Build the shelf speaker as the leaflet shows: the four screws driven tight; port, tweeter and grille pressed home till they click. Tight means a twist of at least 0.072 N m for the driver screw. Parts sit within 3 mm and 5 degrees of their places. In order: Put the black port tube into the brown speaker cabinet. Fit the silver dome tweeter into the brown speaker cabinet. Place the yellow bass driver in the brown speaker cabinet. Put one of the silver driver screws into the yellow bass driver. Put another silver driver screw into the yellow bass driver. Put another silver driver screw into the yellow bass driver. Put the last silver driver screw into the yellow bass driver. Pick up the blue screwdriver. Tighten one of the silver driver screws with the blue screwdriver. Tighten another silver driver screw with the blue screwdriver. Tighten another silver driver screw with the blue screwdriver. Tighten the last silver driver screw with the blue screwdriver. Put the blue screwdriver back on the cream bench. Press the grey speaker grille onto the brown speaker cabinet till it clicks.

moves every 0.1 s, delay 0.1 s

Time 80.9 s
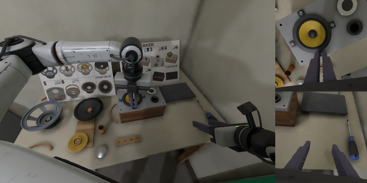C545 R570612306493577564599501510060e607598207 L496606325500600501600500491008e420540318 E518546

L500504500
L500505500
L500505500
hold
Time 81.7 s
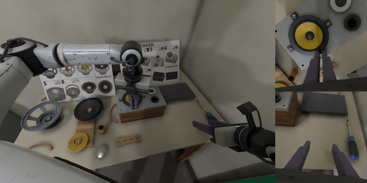C545 R570612306493577564599501510060e607598207 L496609326501600501595500467008e420542318 E518546

L500502500500554501500
L500502500500554501500e501497501
L500502500499554500500
L500502500499554500500
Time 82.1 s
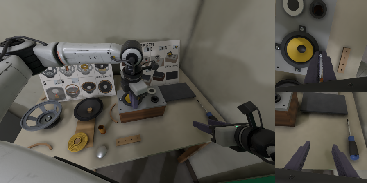C545 R570611306493577564599501510060e608597208 L496608326500600501541500409008e421540318 E518546

L500502500500554500500
L500502500500554500500
L500502501500554500500
L500502501500555500500
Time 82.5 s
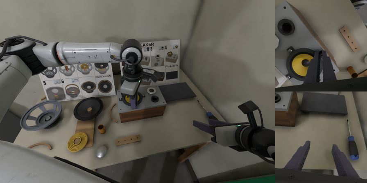C545 R570611306493577564599501510060e608598208 L496608326501600500462500408008e420541318 E518546

L500502501500555500500e500499500
L500502501500554500500
L500502501500550500514
L500502501500531500500
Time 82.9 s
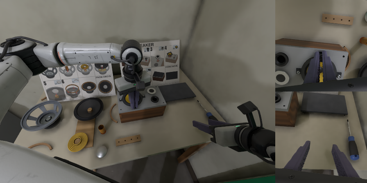C545 R570611307493577564599501510060e608598208 L496608326501600499407500464008e420541318 E518546

L500502501500511500500
hold
L500498499
L500493499
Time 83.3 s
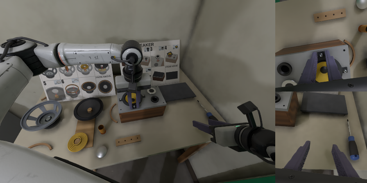C545 R570611306493577564599501510060e608598207 L496609326500600499402500482022e421541318 E518546

L500490500
L500493500
L500497500
hold
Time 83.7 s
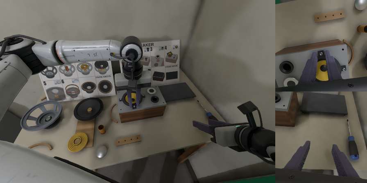C545 R570611306493577564599501510060e608598208 L496606325500600499402500482022e420540318 E518546

hold
hold
Re488511501
Re475521502
Re469524503
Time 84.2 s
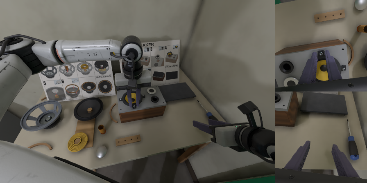C545 R570611306493577564599501511060e605599208 L496605325500600499402500482022e420540318 E518546

Re466522505
Re465520506
Re465517506
Re464515507
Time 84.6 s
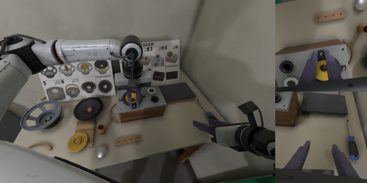C545 R570611306492577564599501511060e591609209 L496605325500600499402500482022e421540318 E518546

Re468511507
hold
hold
R508502505500499499496e512497500 L501497500499493498500
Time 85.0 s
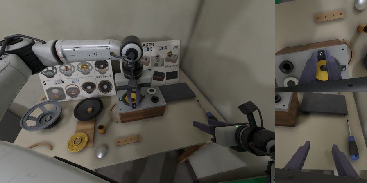C545 R570611306493577564599501511060e579614211 L496605325500600499402500482022e421540318 E518546

R517504510500499497500e525492498 L502494500498486495500
R525506515501498496500e534486497 L502492500497483493500
R530508518501497495500e531485498 L502492499497483493500
R535509521501497495500 L502492500497483493500
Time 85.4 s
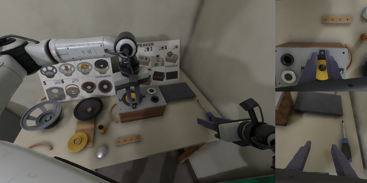C545 R578613312495577564599496513056e588610211 L496603325509600497408507462022e417540317 E518546

R537509522501497495500 L503492502497483493500
R535509521501497494500 L503493502497483493500
R532510519501498495500 L502493502497483493500e486498494
R525511515501498496500 L502492503497483493500
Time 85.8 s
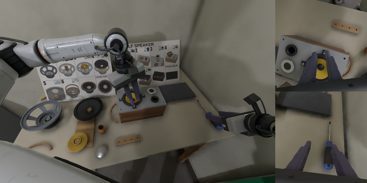C545 R594618321498576564598488518056e597605213 L497599326520598496422514439022e411541315 E518546

R519511512501498496500 L502492503496483493500
R511511508501499497500 L502493503496483493500
R504511504501499498500 L502493503497483493538
R501507501 L502492503497483493500
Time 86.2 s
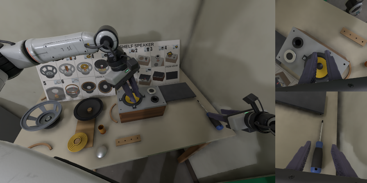C545 R601623326500576565597483520056e599604214 L498596327531595498442517420022e405540312 E518546

L502492504497483493500
L502493504497483493500
L502493504497483493500
L501492505497483493500
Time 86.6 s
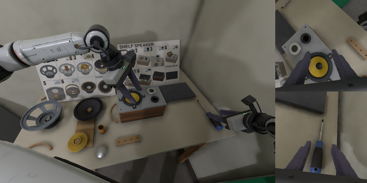C545 R601624326500576566596483520056e599604213 L499593329541591503468518407060e400541309 E518546

L501492504497483493500
L501492504497483493500
L502492505497483494500
L502492505497483494500
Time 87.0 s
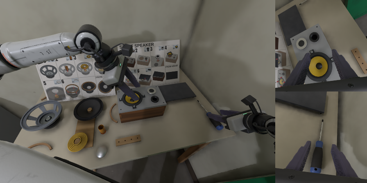C545 R601624326500576566596483520056e599604213 L500589331548587511495515401060e395541306 E518546

L501492505497483493500
L500493504497483493500
L500493505497483493500e494496495
L501492505497483493500
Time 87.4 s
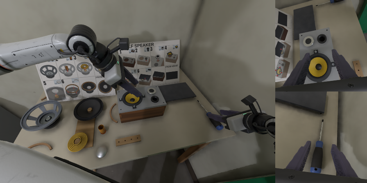C545 R601624326500576565596483520056e599604213 L500586333553582521522510403060e392542303 E518546

L501492505497483493500
L500492505497483493500
L500493505497484494500
L500495503499490496500
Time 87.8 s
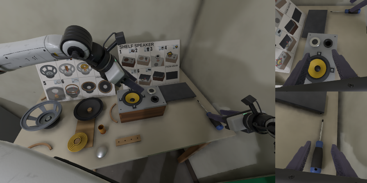C545 R601624326500576565596483520056e599604214 L500582335555578531547502412060e390541302 E518546

hold
hold
hold
R498508502500501500500 L504493501501499501494
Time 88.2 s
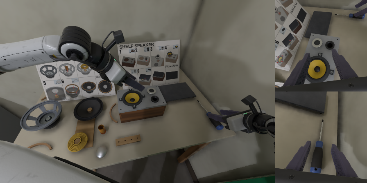C545 R601624326500576566596483520056e599604214 L500581336555577534552500415060e390541301 E518546

R497515505 L508487502503498502500
R499519505 L516490503508497503500
R501519504 L522496505513496505500
R502515503 L525498505515495506500
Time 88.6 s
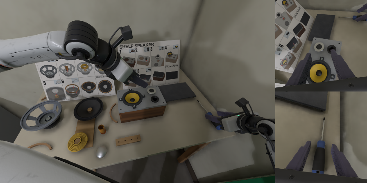C545 R600630328500576565597483519056e597605213 L505578337550575542555509417054e395539306 E518546

R502510502500500500460 L526499505516494506500
R500505500500500500460 L526499505516494505500e549495521
R500500500500500500460e496502500 L525499505515494505500e551494517
R498490498 L524500505515494506500e554494513
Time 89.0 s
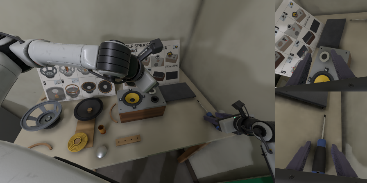C545 R601634328500576565597483519056e596606213 L517577339539567563560533427054e415537316 E518546

R495478497 L525500504515494506500
R487471503500502501463 L525499503515495505500
R477470510499503504500 L523499503514495505500e551494500
R472473515497505508500 L518500503512496504500e542489497
